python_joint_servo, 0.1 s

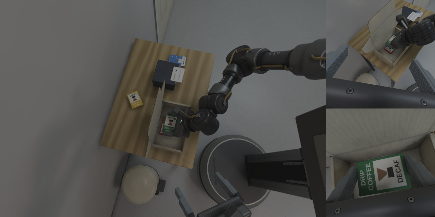R joints 23 32 -52 116 -7 -88 -104, 518 -216 107, 62 -16 -77, -25 -97 0, 83. L joints 90 30 -74 140 -65 -27 -67, 444 14 403, 41 -68 -61, -91 -29 -29, 110. Torso joints 888. Base. Camera 525 -33 953, 2 -29 -96, -100 1 -2
right.servo_j([0.395, 0.557, -0.909, 2.018, -0.121, -1.541, -1.812])
right.gripper.move(0.083)
left.servo_j([1.572, 0.532, -1.289, 2.438, -1.130, -0.473, -1.178])
left.gripper.move(0.110)
torso.move(0.888)
base.move(0.000, 0.000, 0.000)

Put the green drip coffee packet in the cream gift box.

right.servo_j([0.413, 0.565, -0.953, 1.949, -0.121, -1.476, -1.774])
right.gripper.move(0.082)
